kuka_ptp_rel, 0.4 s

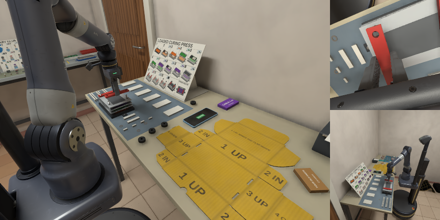R joints -46 22 94 0 64 -130, 336 284 110, 0 -1 -100, 7 100 -1, 21. Torso joints 456. Base. Camera 94 -477 445, 48 71 -51, 80 -59 -7

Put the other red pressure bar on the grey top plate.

PTP_REL {A1 0.15, A2 -0.05, A3 0.31, A4 0.41, A5 -0.48, A6 -1.82}
GRIP(14.4)
